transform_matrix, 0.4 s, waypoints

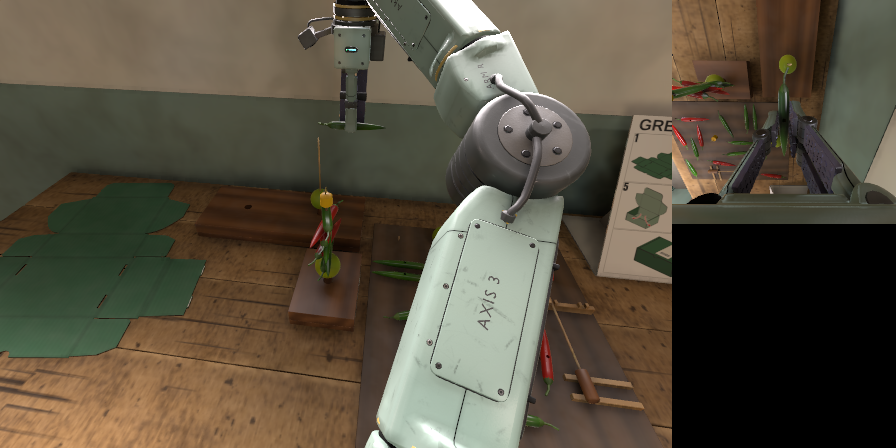R 800 67 1121, 0 0 -100, 100 1 0, 12. Base. Camera 240 12 1358, 75 11 -65, 15 -99 0
matrix: -0.008 1.000 -0.003 0.800 1.000 0.008 0.000 0.067 0.000 -0.003 -1.000 1.121; gripper: 0.012
base: 0.000 0.000 0.000

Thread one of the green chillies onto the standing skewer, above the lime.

matrix: -0.008 1.000 -0.002 0.819 1.000 0.008 0.000 0.111 0.000 -0.002 -1.000 1.112; gripper: 0.009
